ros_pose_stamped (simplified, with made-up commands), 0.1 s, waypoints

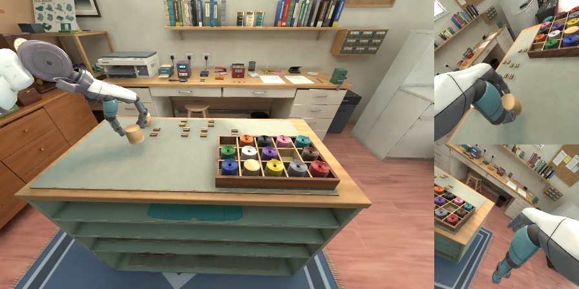R 511 -556 337, 0 0 -100, 100 0 0, 119, tips 21 -14 152, 30 130 154, 6 130 155. L 722 332 140, 2 -2 -100, -78 63 -3, 44, tips 21 -20 153, 30 -85 155, 5 -84 155. Base. Head 4 38. Camera 261 6 431, 79 6 -61, 7 -100 0
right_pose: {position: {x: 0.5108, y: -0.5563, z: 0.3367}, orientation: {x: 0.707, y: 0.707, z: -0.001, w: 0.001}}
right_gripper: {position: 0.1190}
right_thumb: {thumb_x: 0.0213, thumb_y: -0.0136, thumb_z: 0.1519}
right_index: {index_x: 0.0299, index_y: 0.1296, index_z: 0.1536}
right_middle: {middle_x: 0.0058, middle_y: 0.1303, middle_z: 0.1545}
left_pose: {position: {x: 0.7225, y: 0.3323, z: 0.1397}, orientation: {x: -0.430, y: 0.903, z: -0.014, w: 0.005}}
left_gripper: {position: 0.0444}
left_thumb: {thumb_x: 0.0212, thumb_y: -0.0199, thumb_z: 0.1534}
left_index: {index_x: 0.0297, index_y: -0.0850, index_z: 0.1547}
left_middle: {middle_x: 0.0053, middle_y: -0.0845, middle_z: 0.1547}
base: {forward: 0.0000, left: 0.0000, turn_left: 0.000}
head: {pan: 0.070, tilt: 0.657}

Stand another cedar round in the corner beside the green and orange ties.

right_pose: {position: {x: 0.5113, y: -0.5567, z: 0.3360}, orientation: {x: 0.707, y: 0.707, z: 0.000, w: 0.000}}
right_thumb: {thumb_x: 0.0213, thumb_y: -0.0135, thumb_z: 0.1519}
right_index: {index_x: 0.0300, index_y: 0.1295, index_z: 0.1536}
left_pose: {position: {x: 0.7277, y: 0.2991, z: 0.1467}, orientation: {x: -0.426, y: 0.905, z: -0.009, w: 0.006}}
left_gripper: {position: 0.0295}
left_thumb: {thumb_x: 0.0223, thumb_y: -0.0313, thumb_z: 0.1523}
left_index: {index_x: 0.0301, index_y: -0.0778, index_z: 0.1537}
left_middle: {middle_x: 0.0056, middle_y: -0.0806, middle_z: 0.1536}
base: {forward: 0.0002, left: 0.0005, turn_left: 0.001}
head: {pan: 0.067, tilt: 0.657}
